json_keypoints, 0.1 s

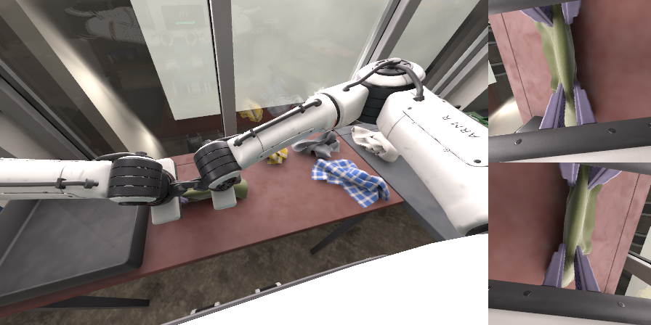R 427 -20 845, 42 0 -91, 91 0 42, 16. L 427 99 847, 42 0 -91, -91 -1 -42, 16. Base. Head -14 49. Camera 146 -19 1278, 64 -16 -75, -25 -97 0
{"right": {"points": [376.9, -20.1, 954.5, 410.2, -20.3, 837.8, 443.2, -20.4, 852.9]}, "left": {"points": [375.9, 98.8, 955.6, 410.3, 98.9, 839.2, 442.7, 99.1, 854.3]}, "base": [0.0, 0.0, 0.000], "head": [-0.248, 0.851]}

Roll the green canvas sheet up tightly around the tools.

{"right": {"points": [360.1, -20.6, 945.3, 409.1, -20.7, 834.6, 435.6, -20.5, 850.7]}, "left": {"points": [359.0, 98.4, 945.1, 409.2, 98.8, 835.1, 435.0, 98.7, 851.0]}}
